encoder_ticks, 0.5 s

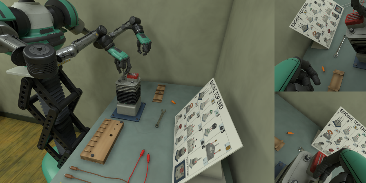R joints 69 15 -80 104 33 -94 82, 445 68 256, 0 0 -100, 100 -1 0, 16, tips 14 31 124, 24 61 125, 7 63 125, -10 41 59, -22 40 54. L joints 25 44 -3 101 65 -87 -25, 491 311 278, -1 2 -100, -77 64 2, 10, tips 18 -29 106, 18 -64 108, 7 -44 74, -10 -40 66, -21 -39 59. Torso joints 388. Base. Camera 747 -676 582, -25 83 -49, 96 28 -1
2838,2221,1138,3231,2428,974,2980,16,14,31,124,24,61,125,7,63,125,-10,41,59,-22,40,54,2332,2549,2010,3199,2783,1061,1768,10,18,-29,106,18,-64,108,7,-44,74,-10,-40,66,-21,-39,59,388,0,0,2048

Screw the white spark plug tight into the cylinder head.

2854,2336,1138,3263,2575,1251,2589,17,14,30,124,23,62,125,7,64,125,-10,41,65,-21,40,58,2331,2548,2010,3198,2783,1062,1767,10,18,-29,106,17,-64,108,6,-44,74,-10,-40,66,-21,-39,59,388,0,0,2048
